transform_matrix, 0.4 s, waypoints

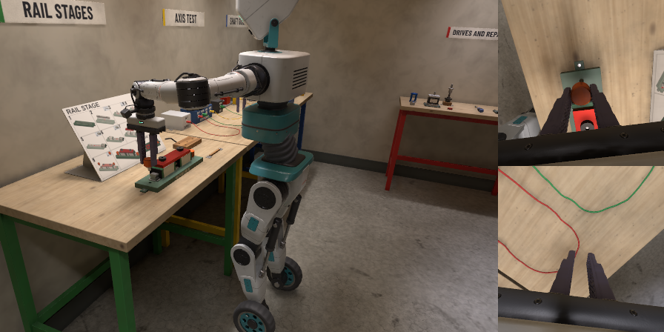R 404 -414 122, 0 0 -100, -77 -64 0, 22. L 330 442 107, 0 0 -100, 100 10 0, 34. Base. Camera -499 1332 588, 40 -83 -38, -89 -45 5
right matrix: 0.636 -0.772 -0.002 0.404 -0.772 -0.636 0.000 -0.414 -0.002 0.001 -1.000 0.122; gripper: 0.022
left matrix: -0.096 0.995 0.000 0.330 0.995 0.096 -0.001 0.442 -0.001 0.000 -1.000 0.107; gripper: 0.034
base: 0.000 0.000 0.000

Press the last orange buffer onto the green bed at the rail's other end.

right matrix: 0.635 -0.773 0.002 0.404 -0.773 -0.635 0.003 -0.414 -0.001 -0.003 -1.000 0.122
left matrix: -0.099 0.995 0.000 0.331 0.995 0.099 -0.001 0.442 -0.001 0.000 -1.000 0.071; gripper: 0.000
base: 0.000 0.000 -0.001
